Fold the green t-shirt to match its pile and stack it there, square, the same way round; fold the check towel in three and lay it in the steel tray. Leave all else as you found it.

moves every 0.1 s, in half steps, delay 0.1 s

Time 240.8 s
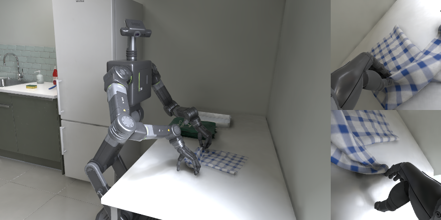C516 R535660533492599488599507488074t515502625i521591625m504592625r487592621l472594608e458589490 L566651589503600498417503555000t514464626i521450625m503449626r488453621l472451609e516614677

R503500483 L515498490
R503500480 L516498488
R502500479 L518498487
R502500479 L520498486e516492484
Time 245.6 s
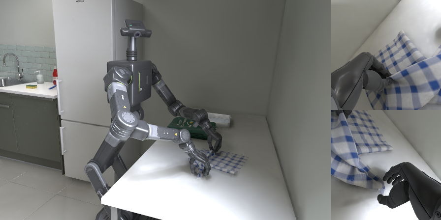C516 R549657526499600501600501502039t515520625i521574625m505574625r487575622l472577609e460584488 L579651579503600498417503555000t514464626i521450625m503449626r488453621l472451609e524611665

R501516504499488498500
R502512503500490500500
hold
R500502503
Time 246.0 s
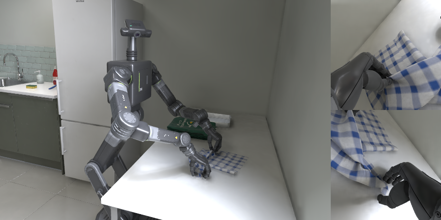C516 R550661526500600500600500510039t515520625i521574625m505573625r487575622l472577609e461584488 L579651579503600498417503555000t514464626i521450625m503449626r488453621l472451609e524611665

Rm499501500
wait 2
Rt500506500i500496500m500495500r500495500l500496500
hold
Ri500495500r500495500l500496500
Rt500506499i500495500m500495500r500495500l500495500
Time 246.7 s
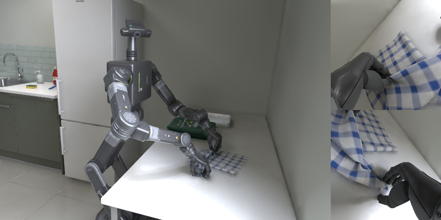C516 R550660526499600501600501510035t515521625i521571625m504570625r487571622l472574609e461584488 L579651579503600498417503555000t514464626i521450625m503449626r488453621l472451609e524611665

Rt500506499i500496500m500495500r500495500
Rt500506500i500495500m500495500r500495500l500495500
Rt500504500i500495500m500495500r500495500l500495500
Rt500504500i500495500m500495500r500495500l500494500
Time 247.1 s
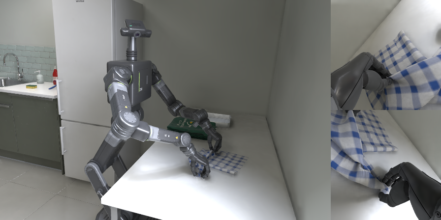C516 R550661526500600501600500510023t515527624i521566625m504565625r487565622l472568609e461584488 L579651579503600498417503555000t514464626i521450625m503449626r488453621l472451609e524611665

Rt500505500i500495500m500495500r500495500l500494500
Rt500505500i500495500m500495500r500495500l500494500
Rt500505500i500495500m500495500r500495500l500494500
Rt500506500i500495500m500495500r500495500l500494500
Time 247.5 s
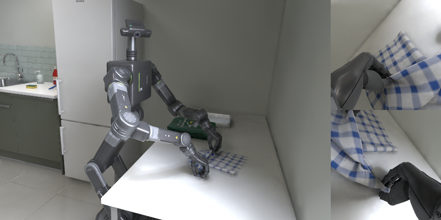C516 R550660526500600501600500510016t515529625i521561625m504559625r487560622l472562609e461584488 L579651579503600498417503555000t514464626i521450625m503449626r488453621l472451609e524611665

Rt500507500i500495500m500495500r500495500l501494500
Rt500507499i500494500m500495500r500495500l501494500
Rt500509499i500494500m500494500r500495500l500494500
Rt500510499i500493499m500494500r500494500
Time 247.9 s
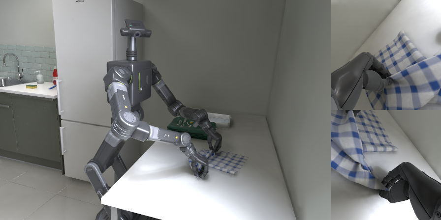C516 R550660526499600501600501510006t515533626i521555626m504553626r487553622l472554610e461584488 L579651579503600498417503555000t514464626i521450625m503449626r488453621l472451609e524611665

Rt500506499m500498499
Rt501513497i499492498m501495498
Rt501516495i499491497m501494497
hold
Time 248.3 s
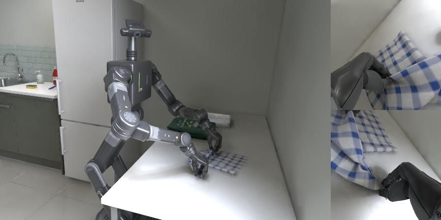C516 R550660526500600501600500510004t515533626i521553626m504551626r487547622l472549610e461584488 L579651579503600498417503555000t514464626i521450625m503449626r488453621l472451609e524611665

Rm500495498
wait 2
R500490500t501519494i499490496m501494497 L501490502
R506474498500502497500t502525491i498487495m501492496 L503482505499498498500
R513458498499502496500 L506474505498498497500
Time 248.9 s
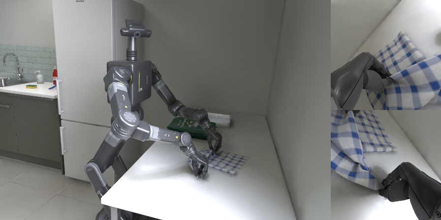C516 R550659526499600500600500510000t515535626i522551626m504550626r487547622l472549610e461584488 L579650579503600498417503555000t514464626i521450625m503449626r488453621l472451609e524611665

R516450498501502494500 L507472507498500497500
R517442500501502494500e506476491 L509468506498500497500
R518440497501504494500e506476491 L509464506498500497500
R520438498498504494500e509476491 L511462505498500497500
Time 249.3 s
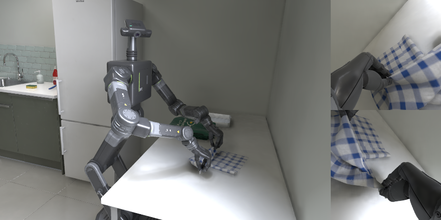C516 R554650525503600501600497508000t515535626i520550626m504550626r487547622l472549610e461581487 L581645580505600497416506554000t514464626i521450625m503449626r488453621l472451609e525610666

R525434497500504493500 L513456505497500495500
R526430499500502493500 L515452507497502495500
R526428499501502492500 L517448507495502493500
R529428499500502493500 L520444508495502493500
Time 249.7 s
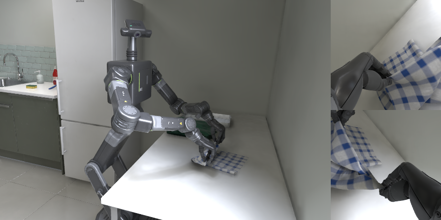C516 R559637525508600501600492506000t515535626i520550626m504550626r487547622l472549610e463576485 L584636581508600495417510555000t514464626i521450625m503449626r488453621l472451609e527608667

R532426500500504490500 L522440507495502493500
R534422500500504490500 L525432504495502493500
R533420501500504490500 L528430505494502492500
R536418502500504490500 L531426505494502492500e528470505
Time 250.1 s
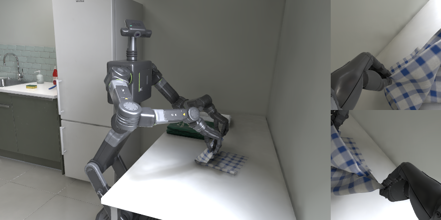C516 R565625524513599501599487504000t515535626i520550626m504550626r487547622l472549610e465573485 L588627581512599492418514556000t514464626i521450625m503449626r488453621l472451609e531604668

R537418503499504488500 L529426506494504492500
R537420503499502488500 L532422507494504492500
R537420503500502490500e525476504 L531422505494502492500
R536418502500504490500e524470503 L532422504494502492500
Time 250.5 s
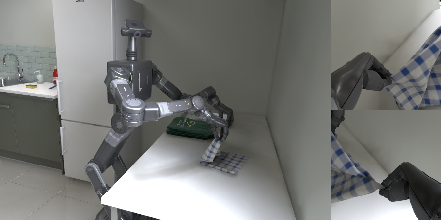C516 R573607524521598500598479502000t515535626i520550626m504550626r487547622l472549610e469569485 L595610582518598487421522557000t514464626i521450625m503449626r488453621l472451609e536599669

R536418502501504487500 L530424503494502492500
R533420501499504488500 L530426503493502493500
R532420500499504491500 L528426505494502492500
R532420500500504493500 L530426503494502492500
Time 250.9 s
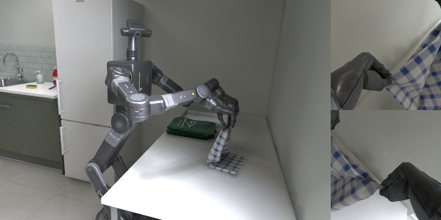C516 R581592524528596500596472499000t515535626i520550626m504550626r487547622l472549610e474564486 L602596582522596483422528557000t514464626i521450625m503449626r488453621l472451609e541592668

R531422502500504493500 L528426502495502493500
R532422500499504491500 L527428500494502495500
R530424501499504491500 L526428501495500493500
R529426499500504493500e529468513 L524432503495500493500
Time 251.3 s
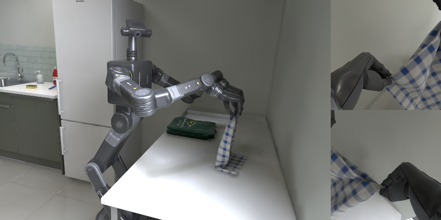C516 R588577523533594499594467497000t515535626i520550626m504550626r487547622l472549610e480559488 L608582582526594479425533557000t514464626i521450625m503449626r488453621l472451609e545586666

R527428500500504493500e527468513 L524432503495500493500
R526430501499504491500e524468513 L525434504495502493500
R524434503499504491500e526474516 L524436503495502493500
R523436501500504493500 L523438501497502495500
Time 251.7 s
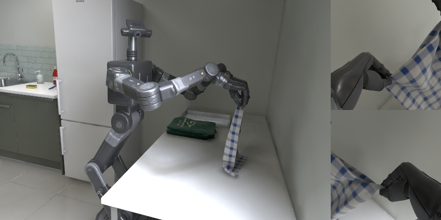C516 R593565523537593498593463495000t515535626i520550626m504550626r487547622l472549610e485553490 L613570582530593477426538556000t514464626i521450625m503449626r488453621l472451609e549579663

R523440501500502493500 L520440500497500495500
R520442500500502493500 L520442500495500493500
R520444500500502493500 L518446502
R517448500499504496500 L518450502497502495500
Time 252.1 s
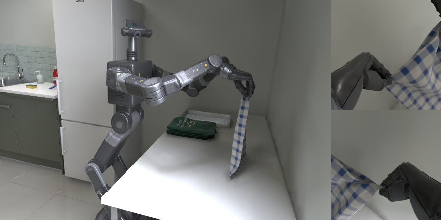C516 R598552523542591497590458493000t515535626i520550626m504550626r487547622l472549610e489548493 L618558581533591474428542555000t514464626i521450625m503449626r488453621l472451609e551572661

R516452501499504496500 L516452501497502495500
R514456500499502496500 L516456501497500495500
R513460501498502494500 L513458501497500495500
R512464499499502496500 L510462500
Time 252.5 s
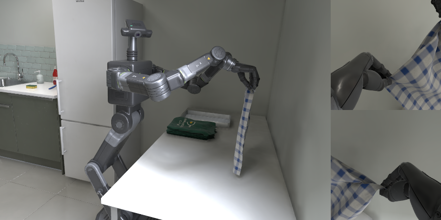C516 R602544522544590496589456491000t515535626i520550626m504550626r487547622l472549610e493544496 L621550581535590472430545555000t514464626i521450625m503449626r488453621l472451609e553566659

R510470503499502496500 L507468500498500497500
R504478502 L506480501
hold
hold
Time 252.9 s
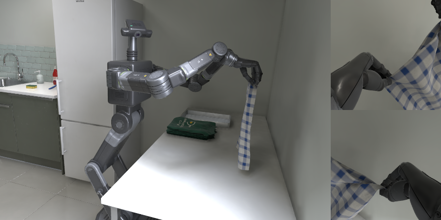C516 R604538522546589495588453490000t515535626i520550626m504550626r487547622l472549610e495541498 L624544581537588471430547554000t514464626i521450625m503449626r488453621l472451609e554562657

hold
hold
L497498502
hold
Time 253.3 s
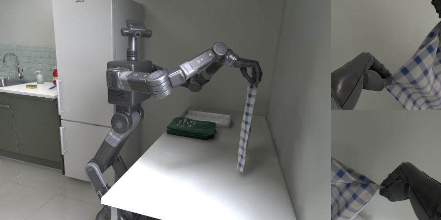C516 R604538522546588495588453490000t515535626i520550626m504550626r487547622l472549610e495541498 L624544581537588471430547554000t514464626i521450625m503449626r488453621l472451609e554562657

hold
L497498502
hold
R498502501 L497504502
